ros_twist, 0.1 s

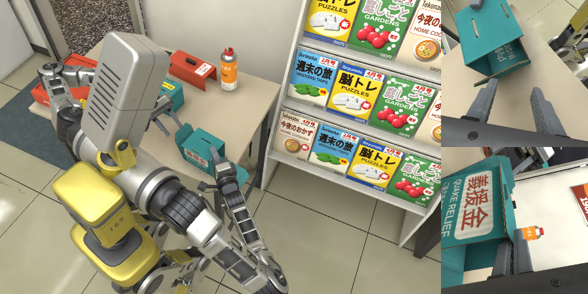R 350 -48 96, 51 86 1, -2 0 100, 1. L 335 129 96, 4 -66 -75, -79 44 -43, 46. Base. Camera -219 -579 1146, 45 40 -80, 64 -77 -2

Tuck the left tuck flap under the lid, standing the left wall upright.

right_twist: {linear: {x: 0.000, y: 0.000, z: 0.000}, angular: {x: 0.00, y: 0.00, z: 0.00}}
right_gripper: {position: 0.002}
left_twist: {linear: {x: 0.006, y: -0.109, z: 0.037}, angular: {x: 0.00, y: 0.00, z: 0.00}}
left_gripper: {position: 0.046}
cmd_vel: {linear: {x: 0.000, y: 0.000}, angular: {z: 0.00}}
